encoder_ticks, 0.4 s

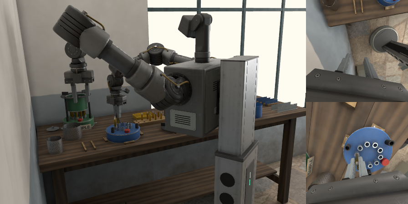R joints 107 -5 -120 66 -67 28 66, 597 -27 121, 0 0 -100, -99 -12 0, 10. L joints 149 43 -129 116 -79 38 99, 431 350 320, 0 0 -100, -80 -61 0, 41. Torso joints 681. Base. Camera -462 1057 582, 58 -78 -25, -81 -59 -3
3268,1991,682,2803,1285,2370,2794,10,3748,2542,576,3372,1154,2482,3178,41,681,0,0,2048

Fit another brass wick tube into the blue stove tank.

3257,1992,682,2803,1289,2360,2795,0,3748,2542,576,3372,1154,2482,3178,41,681,0,0,2048
